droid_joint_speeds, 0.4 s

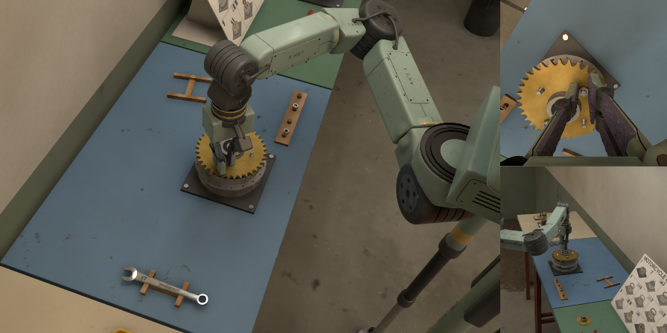R joints 54 101 -74 121 -72 98 -73, 617 53 109, 0 0 -100, 61 79 0, 13. Torso joints 618. Base. Camera 337 621 903, 23 -57 -79, -89 -46 8

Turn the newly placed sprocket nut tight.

[0.05, 0.26, -0.16, -0.03, 0.14, -0.27, 1.84, 0.93, 0.003, 0.000, 0.000, 0.000]
